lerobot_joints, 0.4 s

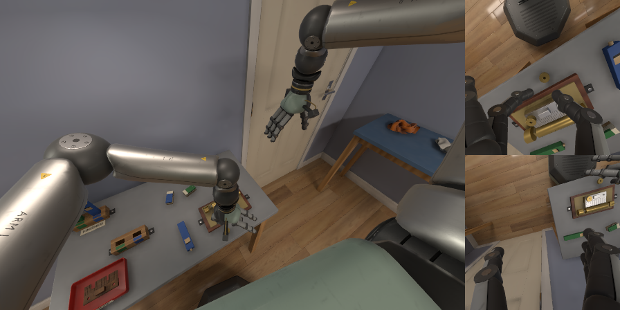R joints -29 135 31 103 -73 36 42, 502 -379 351, 0 0 -100, 0 100 0, 126, tips 0 -75 145, 23 74 147, 0 74 147, -23 74 147. L joints 91 -6 -108 103 -72 -3 82, 358 -91 78, 0 0 -100, 44 90 0, 29, tips 0 25 145, 23 -102 129, 0 -22 147, -23 -103 129. Torso joints 788. Base. Camera 131 -30 696, 66 -23 -71, -34 -94 0
{"right_j1.pos": -28.7, "right_j2.pos": 135.5, "right_j3.pos": 30.8, "right_j4.pos": 102.9, "right_j5.pos": -73.1, "right_j6.pos": 35.9, "right_j7.pos": 42.0, "right_grip.pos": 100, "right_thumb_x.pos": 0.0, "right_thumb_y.pos": -75.3, "right_thumb_z.pos": 145.1, "right_index_x.pos": 23.0, "right_index_y.pos": 73.6, "right_index_z.pos": 146.7, "right_middle_x.pos": 0.0, "right_middle_y.pos": 73.6, "right_middle_z.pos": 146.7, "right_ring_x.pos": -23.0, "right_ring_y.pos": 73.6, "right_ring_z.pos": 146.7, "left_j1.pos": 91.2, "left_j2.pos": -5.6, "left_j3.pos": -108.3, "left_j4.pos": 102.7, "left_j5.pos": -71.7, "left_j6.pos": -3.2, "left_j7.pos": 81.8, "left_grip.pos": 23, "left_thumb_x.pos": 0.0, "left_thumb_y.pos": 24.6, "left_thumb_z.pos": 144.9, "left_index_x.pos": 23.0, "left_index_y.pos": -102.3, "left_index_z.pos": 129.2, "left_middle_x.pos": 0.0, "left_middle_y.pos": -22.3, "left_middle_z.pos": 146.6, "left_ring_x.pos": -23.0, "left_ring_y.pos": -102.9, "left_ring_z.pos": 128.7, "t1.pos": 787.6, "forward.pos": 0.0, "left.pos": 0.0, "turn_left.pos": 0.0}

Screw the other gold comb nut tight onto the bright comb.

{"right_j1.pos": -28.8, "right_j2.pos": 135.4, "right_j3.pos": 30.8, "right_j4.pos": 102.9, "right_j5.pos": -73.0, "right_j6.pos": 35.8, "right_j7.pos": 42.0, "right_grip.pos": 100, "right_thumb_x.pos": 0.0, "right_thumb_y.pos": -75.3, "right_thumb_z.pos": 145.1, "right_index_x.pos": 23.0, "right_index_y.pos": 73.6, "right_index_z.pos": 146.7, "right_middle_x.pos": 0.0, "right_middle_y.pos": 73.6, "right_middle_z.pos": 146.7, "right_ring_x.pos": -23.0, "right_ring_y.pos": 73.6, "right_ring_z.pos": 146.7, "left_j1.pos": 88.3, "left_j2.pos": -5.7, "left_j3.pos": -110.7, "left_j4.pos": 102.0, "left_j5.pos": -70.2, "left_j6.pos": -6.1, "left_j7.pos": 82.5, "left_grip.pos": 23, "left_thumb_x.pos": 0.0, "left_thumb_y.pos": 23.6, "left_thumb_z.pos": 144.4, "left_index_x.pos": 23.0, "left_index_y.pos": -102.4, "left_index_z.pos": 129.2, "left_middle_x.pos": 0.0, "left_middle_y.pos": -22.6, "left_middle_z.pos": 146.7, "left_ring_x.pos": -23.0, "left_ring_y.pos": -103.2, "left_ring_z.pos": 128.8, "t1.pos": 787.7, "forward.pos": -0.2, "left.pos": -0.1, "turn_left.pos": 0.0}
